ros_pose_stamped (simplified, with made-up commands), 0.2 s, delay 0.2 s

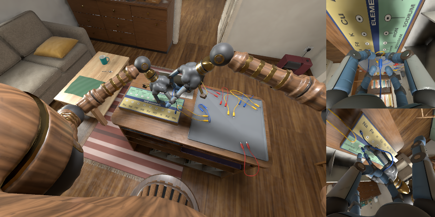R 592 121 270, 0 57 -82, -1 82 57, 0, tips 0 -6 164, 124 0 174, 0 8 164, -129 0 171. L 624 143 125, 6 -55 -83, 72 60 -35, 43, tips 0 31 179, 33 0 179, 0 -31 179, -34 0 179. Base. Camera 104 24 812, 53 17 -83, 31 -95 0
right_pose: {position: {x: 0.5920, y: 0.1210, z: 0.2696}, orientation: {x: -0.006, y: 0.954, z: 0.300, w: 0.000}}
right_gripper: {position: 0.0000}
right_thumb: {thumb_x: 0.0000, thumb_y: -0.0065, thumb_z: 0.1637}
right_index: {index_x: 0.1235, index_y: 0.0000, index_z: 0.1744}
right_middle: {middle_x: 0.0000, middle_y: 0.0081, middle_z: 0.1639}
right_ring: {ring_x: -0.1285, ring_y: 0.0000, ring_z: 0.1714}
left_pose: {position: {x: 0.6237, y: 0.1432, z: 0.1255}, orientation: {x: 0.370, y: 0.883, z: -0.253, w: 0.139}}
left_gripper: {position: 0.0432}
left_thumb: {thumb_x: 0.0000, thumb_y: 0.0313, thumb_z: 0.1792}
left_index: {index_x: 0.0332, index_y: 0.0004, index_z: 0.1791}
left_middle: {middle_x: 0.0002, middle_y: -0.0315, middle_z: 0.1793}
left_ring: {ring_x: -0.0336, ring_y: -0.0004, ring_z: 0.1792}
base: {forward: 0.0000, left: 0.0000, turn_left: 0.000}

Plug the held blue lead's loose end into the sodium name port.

right_pose: {position: {x: 0.5922, y: 0.1203, z: 0.2696}, orientation: {x: -0.005, y: 0.954, z: 0.301, w: 0.000}}
right_gripper: {position: 0.0002}
right_thumb: {thumb_x: 0.0000, thumb_y: 0.0004, thumb_z: 0.1582}
right_index: {index_x: 0.1283, index_y: 0.0000, index_z: 0.1709}
right_middle: {middle_x: -0.0002, middle_y: -0.0025, middle_z: 0.1562}
right_ring: {ring_x: -0.1288, ring_y: 0.0000, ring_z: 0.1712}
left_pose: {position: {x: 0.6237, y: 0.1298, z: 0.1240}, orientation: {x: 0.378, y: 0.888, z: -0.222, w: 0.143}}
left_gripper: {position: 0.0259}
left_thumb: {thumb_x: 0.0000, thumb_y: 0.0220, thumb_z: 0.1792}
left_index: {index_x: 0.0243, index_y: 0.0004, index_z: 0.1792}
left_middle: {middle_x: 0.0002, middle_y: -0.0222, middle_z: 0.1793}
left_ring: {ring_x: -0.0246, ring_y: -0.0003, ring_z: 0.1793}
base: {forward: 0.0002, left: 0.0001, turn_left: 0.001}
